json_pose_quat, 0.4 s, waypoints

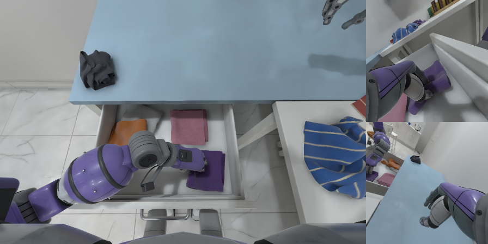R 523 -384 987, 2 6 -100, 34 94 7, 30, tips 15 24 124, 21 70 126, 4 69 125, -13 70 122. L 196 -34 703, -10 -10 -99, -4 99 -10, 8, tips 14 -36 124, 20 -59 125, 4 -59 125, -13 -57 122. Base. Head 0 69. Camera 153 0 1251, 36 0 -93, 0 -100 0
{"right": {"position": [0.523, -0.384, 0.987], "rotation": [0.007, 0.172, 0.985, 0.033], "gripper": 0.030, "thumb": [0.015, 0.024, 0.124], "index": [0.021, 0.070, 0.126], "middle": [0.004, 0.069, 0.125], "ring": [-0.013, 0.070, 0.122]}, "left": {"position": [0.196, -0.034, 0.703], "rotation": [0.050, 0.018, -0.997, 0.052], "gripper": 0.008, "thumb": [0.014, -0.036, 0.124], "index": [0.020, -0.059, 0.125], "middle": [0.004, -0.059, 0.125], "ring": [-0.013, -0.057, 0.122]}, "base": [0.000, 0.000, 0.000], "head": [-0.001, 1.200]}

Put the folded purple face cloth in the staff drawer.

{"right": {"thumb": [0.015, 0.025, 0.124]}, "left": {"rotation": [0.051, 0.019, -0.997, 0.051], "gripper": 0.033, "thumb": [0.015, -0.023, 0.124], "index": [0.021, -0.071, 0.125], "middle": [0.004, -0.070, 0.125], "ring": [-0.012, -0.069, 0.122]}}
